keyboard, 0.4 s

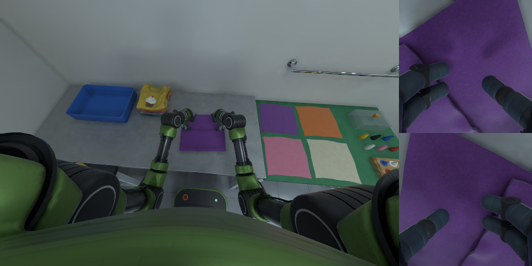R 102 739 454, -14 96 23, 47 27 -84, 32, tips 0 -25 145, 12 24 147, -12 24 147. L -55 739 457, 16 96 21, 57 -27 77, 32, tips 0 25 145, 12 -24 146, -12 -24 147. Base. Head 5 62. Camera 784, 0 88 47, 100 0 0

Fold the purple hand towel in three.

R> d14 r6 w24 k4 e3 l2 L> a13 r6 w25 k4 q5 j3
